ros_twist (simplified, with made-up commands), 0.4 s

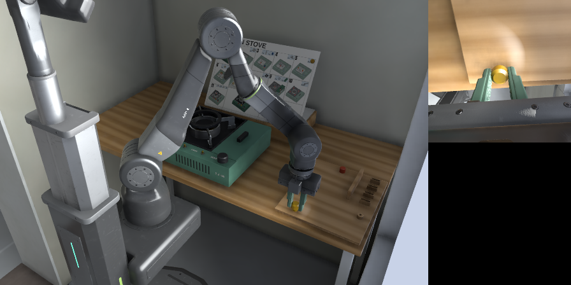R 284 -394 33, 1 0 -100, 0 -100 0, 24. Base. Camera -581 -654 829, 71 45 -55, 53 -85 -1

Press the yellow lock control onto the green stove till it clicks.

twist: {linear: {x: 0.001, y: 0.023, z: 0.046}, angular: {x: 0.00, y: 0.00, z: 0.00}}
gripper: {position: 0.000}
cmd_vel: {linear: {x: 0.000, y: 0.000}, angular: {z: 0.000}}
